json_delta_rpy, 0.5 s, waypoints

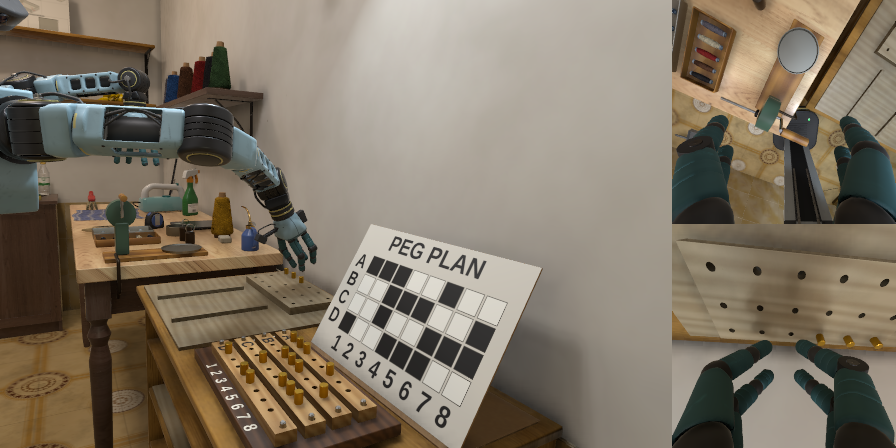R 603 -402 105, 40 -16 -90, 36 93 0, 23, tips 18 -20 131, 19 20 131, -19 19 131, -19 -19 131. L 480 111 340, 0 0 -100, 0 -100 0, 112, tips 19 66 131, 19 -66 131, -19 -66 131, -19 66 131. Base. Camera -326 -1101 383, 83 54 -15, 55 -84 4

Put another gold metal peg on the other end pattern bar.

{"right": {"position": {"x": 70.2, "y": 41.4, "z": -22.5}, "rotation": {"roll": 0.2, "pitch": -0.3, "yaw": 9.5}, "index": {"index_x": 0.0, "index_y": 0.5, "index_z": -0.5}, "middle": {"middle_x": 0.0, "middle_y": 0.3, "middle_z": 0.1}, "ring": {"ring_x": 0.0, "ring_y": 0.5, "ring_z": -0.1}}, "left": {"position": {"x": -0.2, "y": 0.0, "z": 0.0}, "rotation": {"roll": -0.1, "pitch": 0.0, "yaw": 0.0}}, "base": {"forward": 0.1, "left": 0.2, "turn_left": 0.0}}
